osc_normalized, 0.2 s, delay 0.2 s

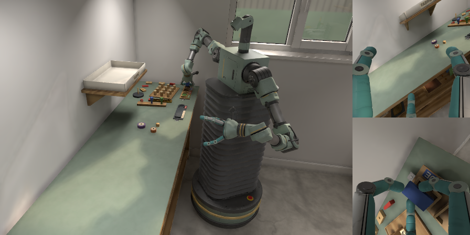R 96 -645 51, -30 -57 -77, 38 67 -64, 32, tips 0 -23 132, 22 12 131, -22 11 131. L 408 357 240, 68 -71 -18, -71 -70 4, 142, tips 0 82 147, 71 -41 147, -71 -41 147. Base. Camera 919 1306 875, -30 -82 -48, -94 34 2

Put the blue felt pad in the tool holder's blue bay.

[0.013, -0.005, -0.057, 0.142, -0.098, -0.003, 0.58, 0.000, 0.000, 0.000, 0.000, 0.000, 0.000, 0.000, 0.000, 0.000, 0.000, 0.000, 0.000, 0.000, 0.000, 0.000, -1.00, 0.000, 0.000, 0.000, 0.000, 0.000, 0.000, 0.000, 0.000, 0.000, 0.000, 0.000, 0.000]
